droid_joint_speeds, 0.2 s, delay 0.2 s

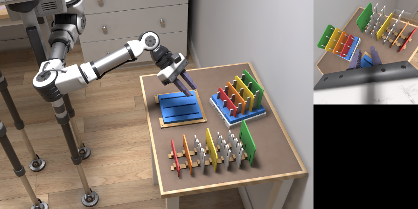R joints 112 86 -76 122 -123 75 62, 601 -435 978, 52 -50 -69, -76 -64 -10, 28. Torso joints 580. Base. Camera 273 -1325 1881, 16 68 -72, 97 -26 -3

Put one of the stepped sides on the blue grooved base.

[-0.23, 0.17, -0.15, -0.37, -0.16, 0.27, 0.48, 0.75, -0.013, 0.000, 0.000, 0.00]
